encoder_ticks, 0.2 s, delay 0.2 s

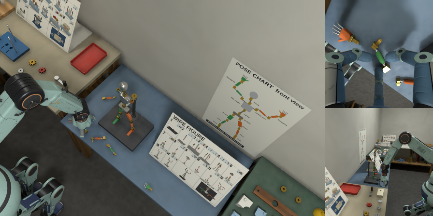R joints 15 42 107 20 24 47, 422 -106 671, 0 10 -100, 15 -98 -10, 29, tips 0 -23 133, 20 11 133, -20 11 133. Torso joints 186. Base. Camera 63 -682 2192, 41 18 -89, 56 -82 9
2224,2526,3262,2281,2321,2588,29,0,-23,133,20,11,133,-20,11,133,186,0,0,2048

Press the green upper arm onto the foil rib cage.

2223,2540,3257,2290,2310,2579,29,0,-23,133,19,12,133,-20,11,133,186,0,0,2048
